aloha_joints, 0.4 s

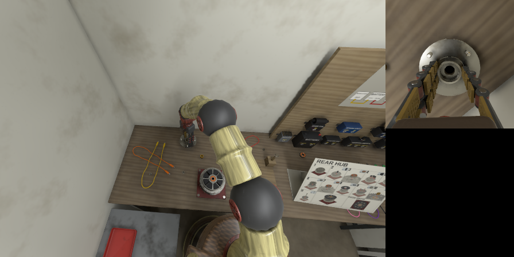R joints -40 45 24 71 0 40 -111, 553 443 52, 0 -1 -100, 48 88 -1, 43. Torso joints 293. Base. Camera 46 223 972, 53 19 -82, 35 -94 0
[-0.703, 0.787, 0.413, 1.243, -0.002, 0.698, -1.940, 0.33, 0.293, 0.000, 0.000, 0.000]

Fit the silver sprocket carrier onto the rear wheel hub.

[-0.695, 0.609, 0.444, 1.395, -0.003, 0.692, -1.947, 0.26, 0.293, 0.000, 0.000, 0.000]
